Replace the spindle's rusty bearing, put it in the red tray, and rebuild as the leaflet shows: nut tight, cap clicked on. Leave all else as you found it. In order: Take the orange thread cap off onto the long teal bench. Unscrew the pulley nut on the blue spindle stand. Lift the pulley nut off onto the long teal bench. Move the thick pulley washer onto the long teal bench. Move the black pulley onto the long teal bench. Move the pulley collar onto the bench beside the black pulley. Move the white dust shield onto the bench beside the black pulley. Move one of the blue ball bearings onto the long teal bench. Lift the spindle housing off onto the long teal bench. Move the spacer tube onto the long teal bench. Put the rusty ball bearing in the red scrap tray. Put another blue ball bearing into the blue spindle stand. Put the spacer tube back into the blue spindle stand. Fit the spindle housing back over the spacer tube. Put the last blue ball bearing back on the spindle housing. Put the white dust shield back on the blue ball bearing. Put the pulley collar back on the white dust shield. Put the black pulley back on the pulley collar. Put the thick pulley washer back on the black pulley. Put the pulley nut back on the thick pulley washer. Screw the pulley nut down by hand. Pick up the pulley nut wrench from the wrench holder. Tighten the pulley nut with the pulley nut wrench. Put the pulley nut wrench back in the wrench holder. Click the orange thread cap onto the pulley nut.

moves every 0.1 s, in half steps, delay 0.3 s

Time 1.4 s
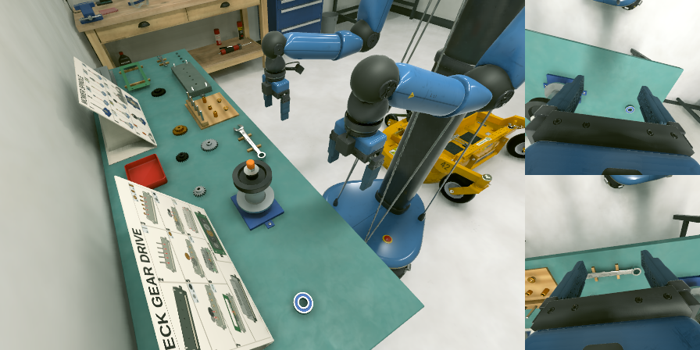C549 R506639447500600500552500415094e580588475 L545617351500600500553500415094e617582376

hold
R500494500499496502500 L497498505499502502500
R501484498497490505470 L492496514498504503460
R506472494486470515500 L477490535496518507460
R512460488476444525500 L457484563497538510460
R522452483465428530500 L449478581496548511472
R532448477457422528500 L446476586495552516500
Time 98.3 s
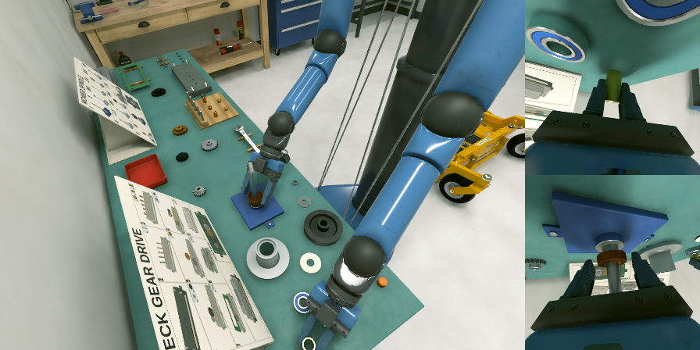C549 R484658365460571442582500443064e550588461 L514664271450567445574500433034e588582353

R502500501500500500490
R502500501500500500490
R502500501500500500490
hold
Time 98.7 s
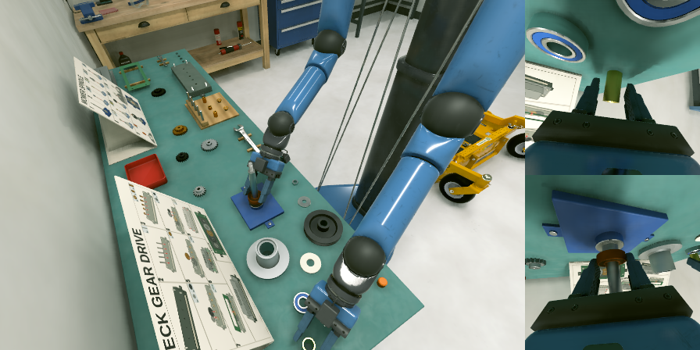C549 R484657365460571442582500443046e550588461 L514664271450567445574500433044e588582353

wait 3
R500494500 L505494503
R500482500 L510484511
R500454500 L521466524
R500430500 L532446536
R500412500 L542430546501500498500
R502406501 L544418550504500498500
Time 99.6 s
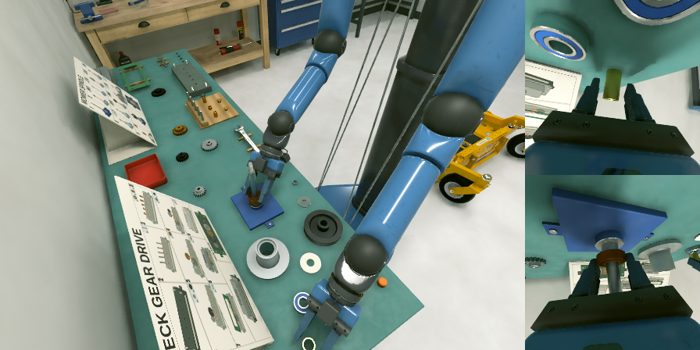C549 R484655365460571442582500443046e551588463 L515661272450567445574500433044e593585359

R500402500 L543412552509500494500
R500402500 L543408549511500490500
R502400501503500499500 L543406549512500488500
R503398507507500497500 L542406551512500488500
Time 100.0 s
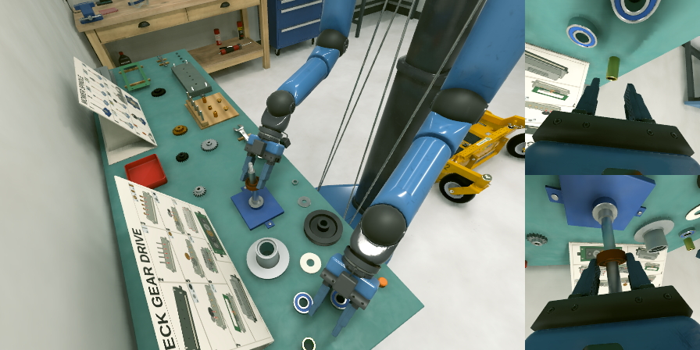C549 R484635365460571442582500443046e553589465 L524645282452569447574500433044e606589373

R514398523512500491500 L542404551513500489500
R527404540520500486500 L541404548513502489500
R540420561524500484500 L540404545512502488500
R550436577526500483500 L539406544512500488500
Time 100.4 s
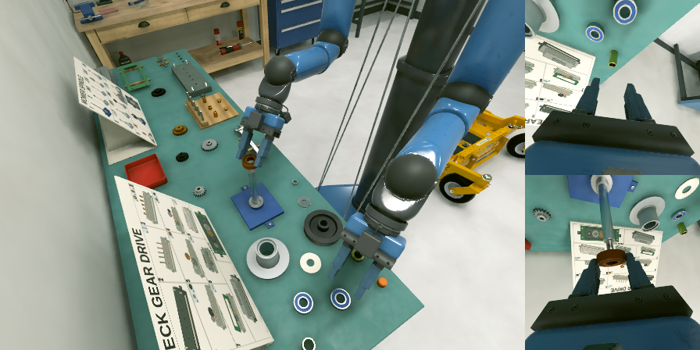C549 R485613366462574444583500443046e551588463 L534624294458578453574500433044e612589380

R551458578523500486500 L535414542511500490500
R546476570517500487500 L528426535509500494500
R532488547511500493500 L517452522505500496500
R516494524 L510476511
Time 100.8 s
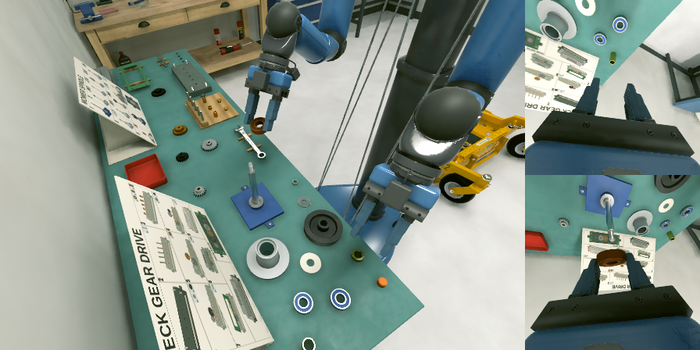C549 R495597381471586458583500444046e551588462 L543603304464584460574500432044e612589380

R505500508 L503490502
hold
hold
R500500500
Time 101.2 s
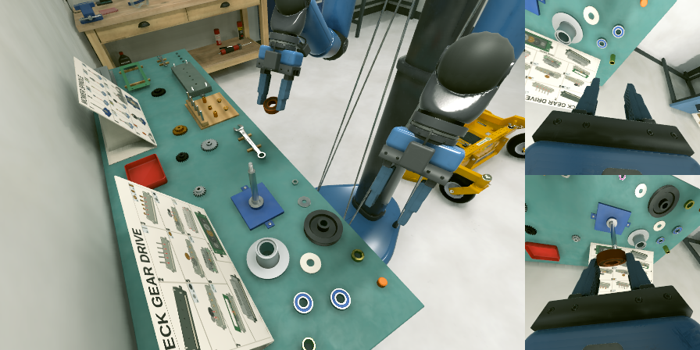C549 R501594390475590464583500444046e552589464 L546594308466586463574500432044e611589378

hold
hold
hold
B503500503
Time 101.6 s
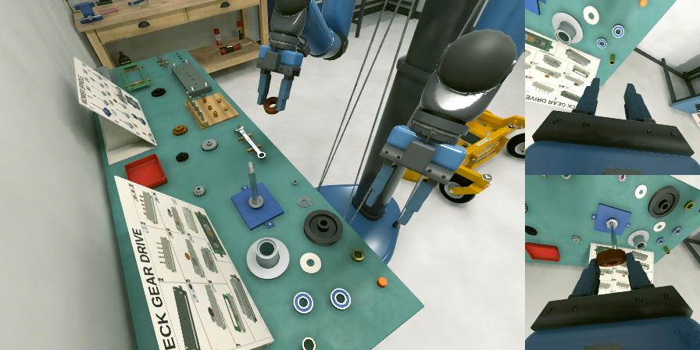C549 R501595390475590464583500444046e552589464 L546594308466586463574500432044e610589378

B509499509
B516499516
B523499521
B528499526
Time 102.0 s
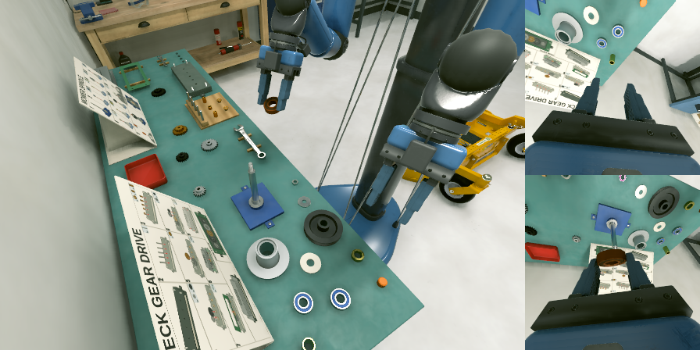C549 R501594389475590464583500444046e550589463 L547594308466586463574500433044e610589377

B531499530
B534499533
B535499534
B534499534
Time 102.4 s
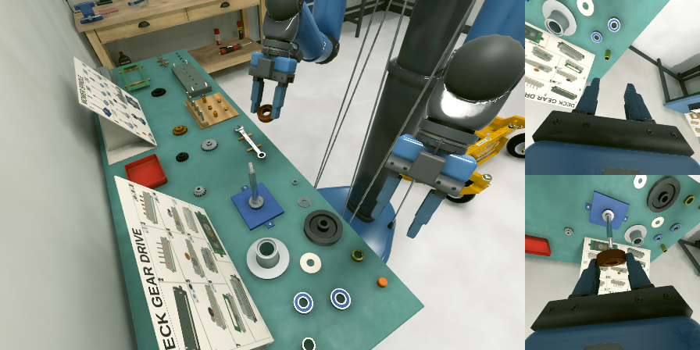C549 R495594377478590462587500450046e538589453 L546594299469586460579500438044e604589373

B532499532
B529499529
B524500524
B519500519
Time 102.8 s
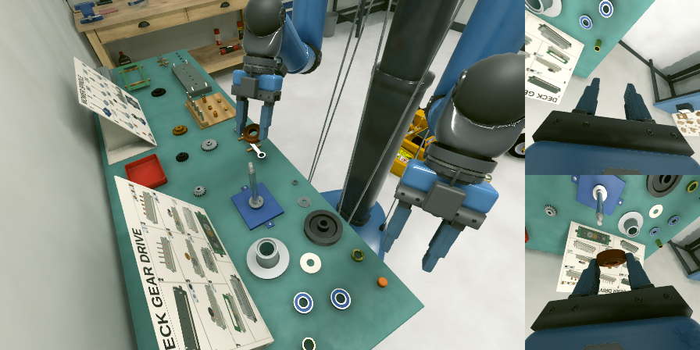C549 R488595358482590460591500460046e523589439 L547594286473587457585500447044e597589366

B513499512
B506499506
hold
hold
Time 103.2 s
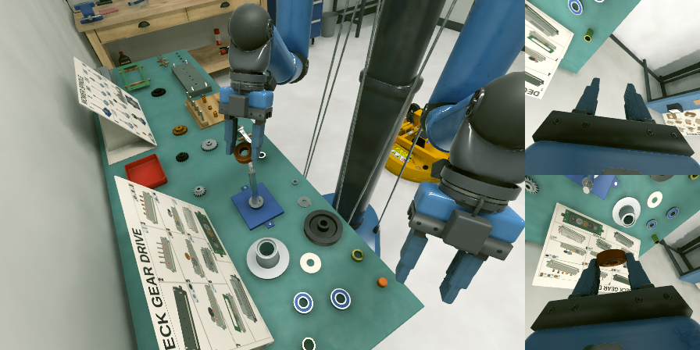C549 R484595345485590459594500466046e516589430 L549594277477587456588500453044e594589361

hold
hold
hold
R493504503
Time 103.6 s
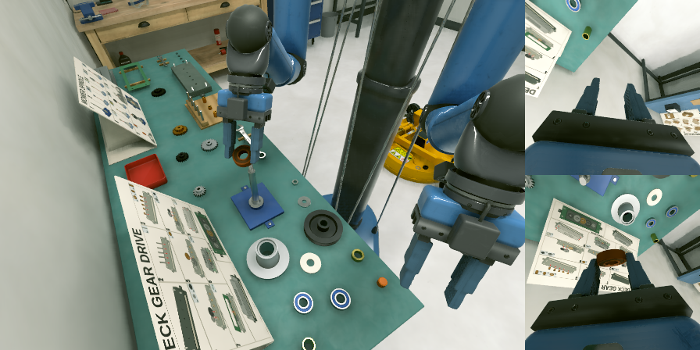C549 R485594345485590459594500466046e516589430 L550594278477586455588500453044e594589361

R486508512500502500500
R468516530497506501500
R448528548496512502500
R429540560493522503500
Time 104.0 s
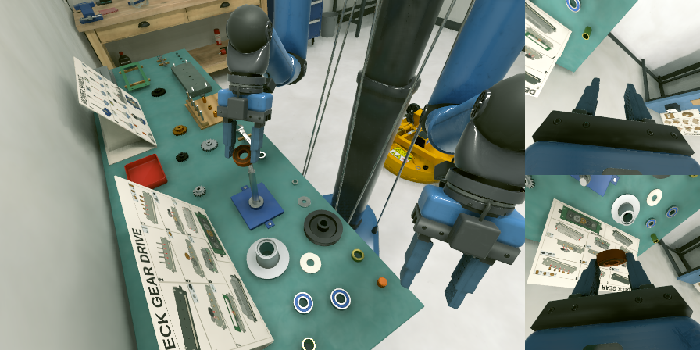C549 R484595345485590459594500466046e516589431 L549594277477587456588500453044e594589361

R416546566492530505500
R412548568491532506500
R412548568491534506500
R412548568491534506500
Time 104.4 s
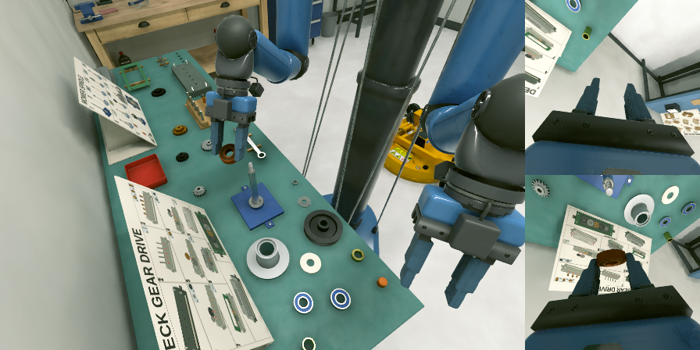C549 R471603356479588458589500455046e521589442 L549594277477586456588500453044e594589361

R410548567492534509500
R410550567494534510500
R410550567495534509500
R407550565495534509500
